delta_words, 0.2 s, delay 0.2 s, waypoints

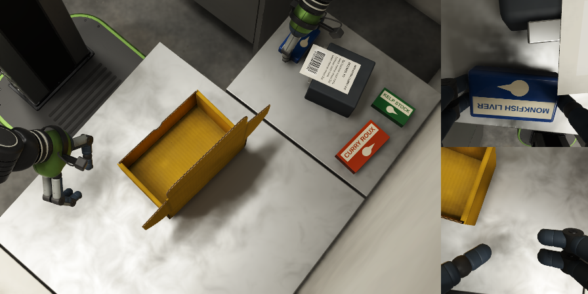R -264 1113 216, 30 90 -30, -38 -17 -91, 45, tips 0 -32 129, 12 31 130, -12 30 131. L 190 1232 576, 0 100 0, -60 0 -80, 90, tips 0 54 145, 12 -54 146, -12 -54 147. Base. Camera 2030, 1 97 25, 100 -1 0

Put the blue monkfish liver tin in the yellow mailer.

R near 1 tipaway 0 open 1t500499500i500500500m500500500 L left 1 up 66 near 1 tipaway 0 close 15t500491500i500508500m500507500 B500501500
